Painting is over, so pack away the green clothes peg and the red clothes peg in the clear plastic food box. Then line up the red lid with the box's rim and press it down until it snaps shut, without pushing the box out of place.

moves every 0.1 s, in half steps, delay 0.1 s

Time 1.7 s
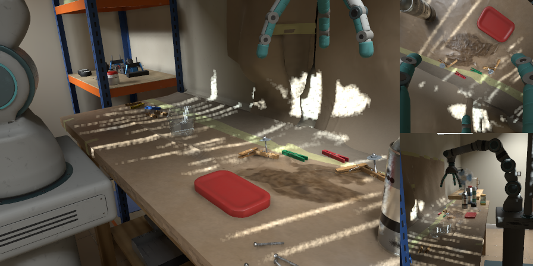C519 R555521422500600500446500584185t500394679i591553679m409553679e451440400

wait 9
Rt500501500i499500500m501500500
R500506503t500512500i490494500m510494500
R500512508500504500500
R499524516500512500500t500511499i491495499m509495499
R499532521500518500500t500507499i491495499m509495499
R500536524500526500500t500506500i490494500m510494500
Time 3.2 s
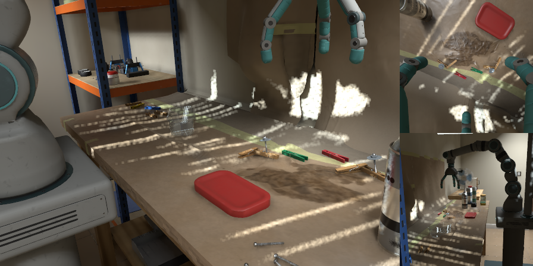C519 R555525425500600500451500587165t500408679i580546679m420546679e452440400

R500534524500532500500t500505500i490494500m510494500
R500536524500532500500t500506500i489494500m511494500
R498536523500532500500t500507500i490494500m510494500
R500536524501532499500t500508500i490494500m510494500
R500534524501532499500t500508500i490494500m510494500
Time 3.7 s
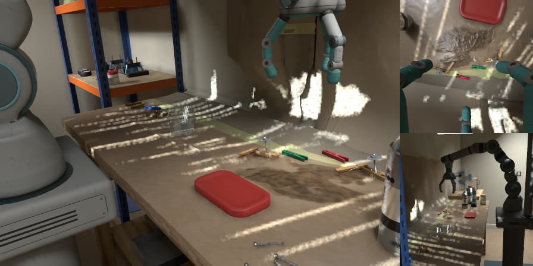C519 R555535432500600500479500598134t500418679i564537679m436537679e454442403

R500536524500532500500t500509500i490494500m510494500
R500536524500532500500t500509500i490494500m510494500
R501536523501532499500t500509500i490494500m510494500
R499534521501534499500t500509500i490494500m510494500
R498534523500534500500t500511500i490494500m510494500
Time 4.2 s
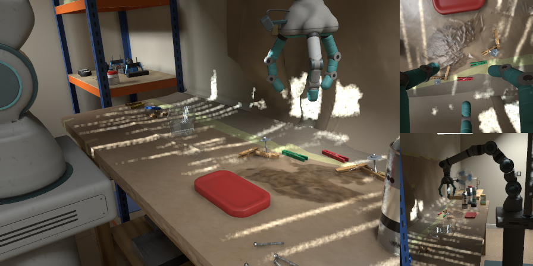C519 R555545438500600500510500599102t500432679i549528679m451528679e456445407

R498536523500532500500t500512500i489494496m511494496
R499538521500532500500t500512500i489494491m511494491
R501538520500532500500t500512500i491495488m509495488
R501536520501532499500t500512497i489494486m511494486
R499538518501532499500t500512492i496498493m504498493
